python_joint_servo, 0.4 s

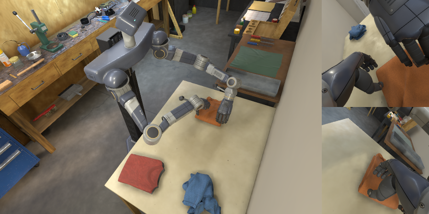R joints 18 69 -87 85 86 -56 -30, 431 85 858, 0 3 -100, -1 100 3, 46, tips 15 16 124, 21 77 125, 4 77 125, -12 78 122, -28 80 109. L joints 27 66 -68 57 93 -78 -68, 567 91 856, 0 -2 -100, -1 100 -2, 46, tips 15 -16 124, 21 -77 125, 4 -78 125, -13 -78 122, -28 -79 110. Torso joints 543. Base. Camera 724 -708 1859, -41 53 -75, 85 51 -10
right.servo_j([0.320, 1.197, -1.527, 1.486, 1.507, -0.969, -0.524])
right.gripper.move(0.046)
right.move_thumb(0.015, 0.016, 0.124)
right.move_index(0.021, 0.077, 0.125)
right.move_middle(0.004, 0.077, 0.125)
right.move_ring(-0.012, 0.078, 0.122)
right.move_little(-0.028, 0.080, 0.109)
left.servo_j([0.463, 1.151, -1.193, 0.994, 1.623, -1.357, -1.182])
left.gripper.move(0.046)
left.move_thumb(0.015, -0.016, 0.124)
left.move_index(0.021, -0.077, 0.125)
left.move_middle(0.004, -0.078, 0.125)
left.move_ring(-0.013, -0.078, 0.122)
left.move_little(-0.028, -0.079, 0.110)
torso.move(0.543)
base.move(0.000, 0.000, 0.000)

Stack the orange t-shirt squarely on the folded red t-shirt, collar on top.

right.servo_j([0.344, 1.183, -1.534, 1.493, 1.504, -0.970, -0.541])
left.servo_j([0.448, 1.141, -1.194, 0.988, 1.614, -1.341, -1.181])
left.move_little(-0.028, -0.080, 0.109)
